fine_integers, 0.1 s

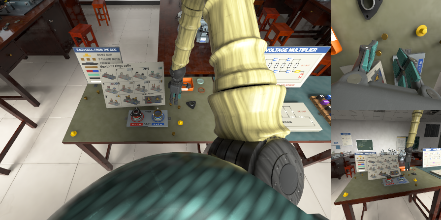R 569 -491 91, -1 1 -100, -48 88 1, 50. Base. Head -38 54. Camera 108 -46 833, 47 -36 -81, -62 -79 0
56903,-49059,9141,7802,-30354,-148,4998,0,0,0,-6632,9365

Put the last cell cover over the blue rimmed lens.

55435,-53798,8680,8193,-30232,33,4998,0,1,2,-6628,9363
